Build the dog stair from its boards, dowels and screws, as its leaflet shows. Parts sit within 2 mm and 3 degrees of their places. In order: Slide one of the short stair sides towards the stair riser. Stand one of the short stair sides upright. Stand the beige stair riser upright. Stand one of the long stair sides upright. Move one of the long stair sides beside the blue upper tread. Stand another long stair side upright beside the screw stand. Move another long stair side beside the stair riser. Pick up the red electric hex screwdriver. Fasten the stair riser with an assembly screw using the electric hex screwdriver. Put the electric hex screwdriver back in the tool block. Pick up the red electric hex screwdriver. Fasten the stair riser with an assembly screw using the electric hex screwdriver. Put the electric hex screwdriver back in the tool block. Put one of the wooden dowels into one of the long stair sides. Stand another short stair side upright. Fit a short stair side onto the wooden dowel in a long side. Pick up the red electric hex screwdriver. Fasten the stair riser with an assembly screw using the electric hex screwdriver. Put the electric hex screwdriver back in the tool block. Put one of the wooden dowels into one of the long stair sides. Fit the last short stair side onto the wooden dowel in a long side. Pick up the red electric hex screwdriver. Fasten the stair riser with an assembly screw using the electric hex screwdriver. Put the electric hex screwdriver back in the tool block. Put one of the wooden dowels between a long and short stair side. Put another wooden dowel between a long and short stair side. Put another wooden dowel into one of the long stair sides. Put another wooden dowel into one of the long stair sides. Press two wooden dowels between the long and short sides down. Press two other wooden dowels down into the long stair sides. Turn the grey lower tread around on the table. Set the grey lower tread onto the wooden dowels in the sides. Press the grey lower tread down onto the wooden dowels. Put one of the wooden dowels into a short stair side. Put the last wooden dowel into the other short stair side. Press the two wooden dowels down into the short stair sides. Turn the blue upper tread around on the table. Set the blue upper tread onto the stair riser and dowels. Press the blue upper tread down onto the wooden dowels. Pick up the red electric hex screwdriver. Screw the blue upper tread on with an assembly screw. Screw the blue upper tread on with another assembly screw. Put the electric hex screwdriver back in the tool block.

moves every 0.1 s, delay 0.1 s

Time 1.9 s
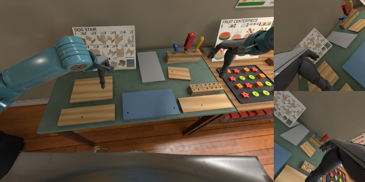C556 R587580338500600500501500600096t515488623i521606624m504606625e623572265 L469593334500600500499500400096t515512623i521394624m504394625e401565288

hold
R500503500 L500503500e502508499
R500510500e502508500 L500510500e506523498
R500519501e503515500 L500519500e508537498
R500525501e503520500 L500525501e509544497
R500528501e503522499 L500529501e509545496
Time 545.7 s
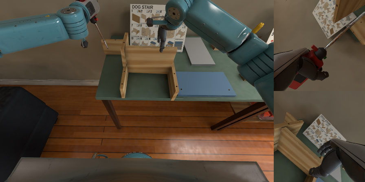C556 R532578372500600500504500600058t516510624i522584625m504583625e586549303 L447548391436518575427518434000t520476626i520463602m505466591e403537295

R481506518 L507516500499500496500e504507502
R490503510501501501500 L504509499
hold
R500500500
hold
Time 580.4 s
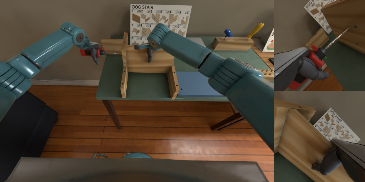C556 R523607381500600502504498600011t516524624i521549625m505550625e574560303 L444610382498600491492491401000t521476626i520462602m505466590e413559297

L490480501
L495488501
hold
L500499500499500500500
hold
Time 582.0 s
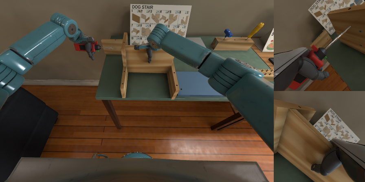C556 R523607381500600503504497600016t516521624i522551626m504552626e573560303 L441603382499600490492490401000t521476626i520462602m505466590e410556296

Rt500496499i500511499m500511499
Rt500493500i500519498m500517499
Rt500488500i500523499m500520500
Rt500484500i500521500m499520500
Rt500483500i500514501m499515500
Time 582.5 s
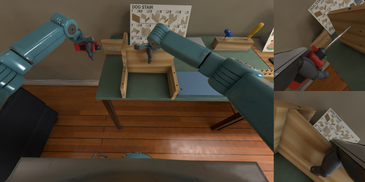C556 R523607381500600502504498600041t515513624i521569624m505568625e573560303 L441603382499600490492490401000t521476626i520462602m505466590e410556296

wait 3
Rt500501500
Rt500503500
Rt500504500
Rt499505500
Rt499504500
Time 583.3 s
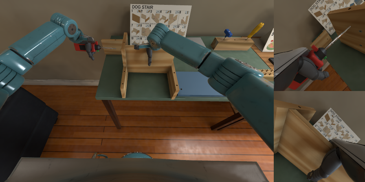C556 R523607381500600502504498600067t515501624i521583625m504583625e573560303 L441603382499600490492490401000t521476626i520462602m505466590e410556296

Rt499504500
Rt500503501
hold
Rt500502501
hold
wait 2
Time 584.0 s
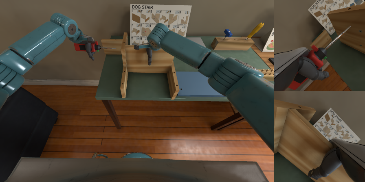C556 R523607381500600502504498600063t515505624i521583625m504583625e573560303 L441603382499600490492490401000t521476626i520462602m505466590e410556296

hold
Rt501500499
Rt501499499
hold
Rt500499500
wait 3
R501492499498500501500 L499488498503502506500
R502483499 L498477496506505512500
R502474499499501500500 L497470497508507515500
R501470499t500501500 L497470496508507516500
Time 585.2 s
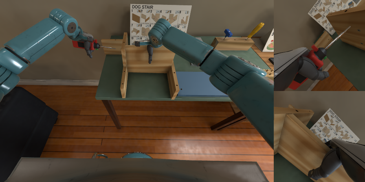C556 R523602380499600500504500600064t515504624i521583625m504583625e574558303 L440598381488599496488495401000t521476626i520462602m505466590e408554296

R500467499t500502500 L496470496508507516500
R501465498t500503500 L497472496508507515500
R503464496t500504500 L497471496508507515500
R505463495t500505500 L497472496508507515500
R510468490e515485500 L496472496508507515500
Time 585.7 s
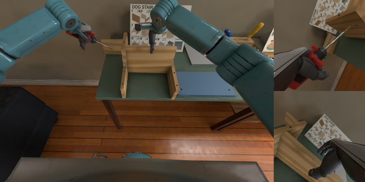C556 R524583379500600500505500600060t516508624i521583625m504583625e576549305 L437581380459590516474505404000t521476626i520462602m505466590e403548294

R515473485499499500500 L496472496508507515500
R521479480 L497473496507507515500
R524482477 L496473496507506515500e493487497
R525485475 L496473495508506515500
R525486474499499500500 L496472496508507515500
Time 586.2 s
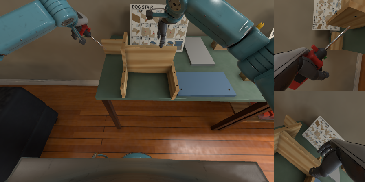C556 R534572370500600500504500600058t516510624i521583625m504583625e586546303 L434568379441575532462509408000t521476626i520462602m505466590e400543293

R526487474 L496472495508507515500
R526487474 L495473496508507515500
R526487475 L495472496508507515500
R526486475499499500500 L495473497507507515500
R525486475e525493485 L495474497507506515500
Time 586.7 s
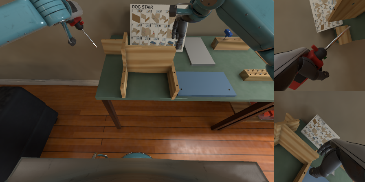C556 R548564356500600499502501600058t516510624i521583625m504583625e605546295 L430551377428548551446509416000t521476626i520462602m505467590e395538289

R525487475e526492483 L495474495508506515500
R524487477499500499500 L495473496508507515500
R521489479 L495473496508507515500
R518490482499499500500 L493474496508507514500
R516491484 L493474498507507514500
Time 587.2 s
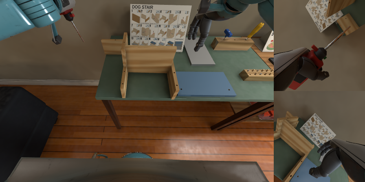C556 R560558344500600499502501600058t516510624i521583625m504583625e616543287 L428537376426519565435504424000t522476626i520462602m505467590e390535284

R514492486 L494475497507506514500e489492488
R512494488499500500500 L495479498506505512500e490493489
R508496493 L496487498504503507500e493497492
Le498498497
R500500500
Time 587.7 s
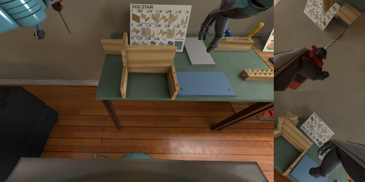C556 R565555339500600498501502600058t516510624i521583625m504583625e620542283 L425528375430500571429499430000t522476626i520462602m505467590e386533280

hold
hold
B501499500
L500499499 B502496499
B505491497
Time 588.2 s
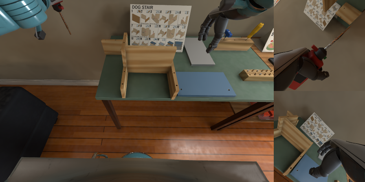C556 R565556339500600498501502600058t516510624i521583625m504583625e620542283 L425528376430500571429499430000t522476626i520462602m505467590e386533280

B508485495
B510480493
B512475491
B515471490
B517466489
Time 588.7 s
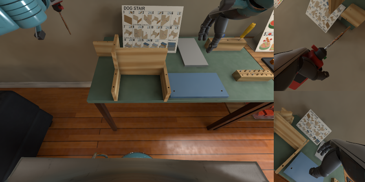C556 R565556340500600498501502600058t516510624i521583625m504583625e620542284 L425528375430500571429499430000t522476626i520462602m505467590e387533280

B519462488
B521458486
B523454484
B525451483
B527448483
